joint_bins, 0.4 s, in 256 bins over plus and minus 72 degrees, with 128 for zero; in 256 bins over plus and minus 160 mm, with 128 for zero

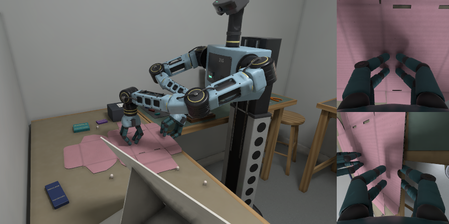R joints 70 22 -113 127 19 -91 -70, 365 -17 15, 63 7 -77, -77 -8 -64, 28, tips 19 -22 131, 19 22 131, -19 23 131, -19 -22 131. L joints 64 -1 -68 52 56 -90 54, 542 -8 18, 1 0 -100, -99 -10 -1, 11, tips 19 14 131, 19 -14 131, -19 -15 131, -19 14 131. Torso joints 672. Base. Camera 690 895 521, -32 -87 -37, -94 34 1

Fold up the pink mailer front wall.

138 132 149 117 169 137 104 62 128 128 128 128 128 128 128 128 128 128 128 128 128 128 128 127 128 128 127 28 128 128 128 128 128 128 128 128 128 128 128 128 128 128 128 128
